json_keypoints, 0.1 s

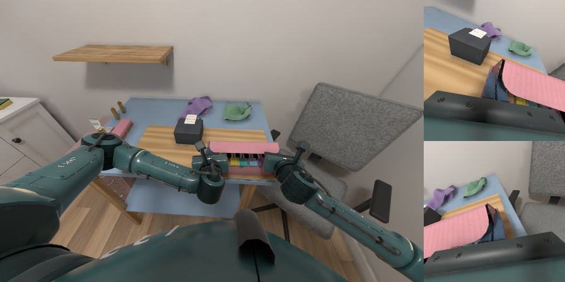R 514 -134 101, 92 9 -39, 6 -99 -8, 1. L 472 99 96, 90 21 -38, 26 -96 9, 1. Base. Camera 109 17 513, 70 15 -70, 20 -98 0
{"right": {"points": [404.0, -144.6, 147.2, 513.6, -123.4, 101.8, 514.8, -144.7, 100.0]}, "left": {"points": [363.1, 74.6, 141.3, 474.3, 89.1, 97.2, 468.8, 109.6, 95.3]}, "base": [0.0, 0.0, 0.000]}

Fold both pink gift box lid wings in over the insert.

{"right": {"points": [401.2, -145.1, 140.4, 512.1, -125.4, 97.8, 513.1, -145.4, 96.0]}, "left": {"points": [359.9, 74.2, 137.9, 472.1, 89.1, 96.7, 467.0, 108.6, 94.7]}, "base": [0.0, -0.1, 0.000]}
